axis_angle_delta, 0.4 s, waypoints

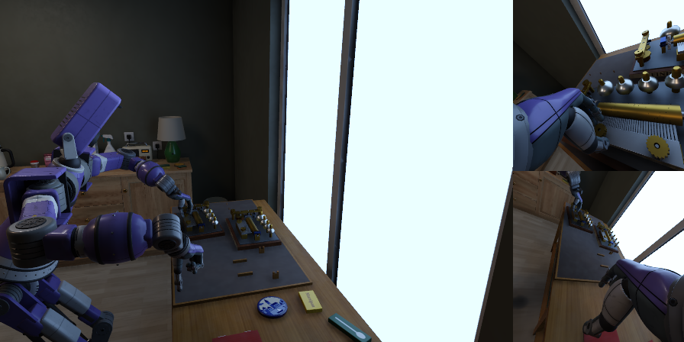R 471 -430 206, 0 0 -100, 54 84 0, 47, tips 15 4 124, 15 89 126, 7 43 74, -10 40 66. L 497 340 85, 4 -2 -100, -68 -73 -1, 30, tips 15 -24 125, 24 -69 125, 6 -69 125, -10 -40 66. Base. Camera 453 -1262 748, 25 93 -27, 97 -26 0

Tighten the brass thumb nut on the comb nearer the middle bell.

right position: 0.0 0.0 0.0; gripper: 4.7; thumb: 0.0 0.1 0.0; index: 0.0 0.0 0.0; middle: 0.0 0.0 0.0; ring: 0.0 0.0 0.0
left position: -0.1 0.0 0.0; rotation: -0.02 0.03 1.00 49.1; gripper: 2.4; thumb: 0.0 -0.7 -0.1; index: 0.0 0.4 0.0; middle: 0.1 0.5 0.0; ring: 0.0 0.0 -0.1
